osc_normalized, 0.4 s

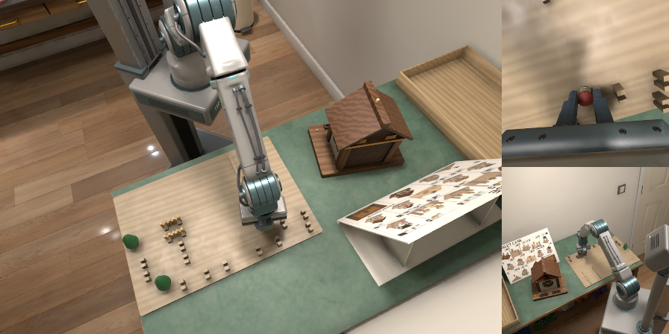R 464 -380 39, 0 0 -100, 85 52 0, 22. Base. Camera 583 -628 841, -24 43 -87, 92 39 -6

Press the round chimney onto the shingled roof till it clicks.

[0.000, -0.001, 0.103, 0.000, 0.000, 0.000, 0.99, 0.000, 0.000, 0.000]
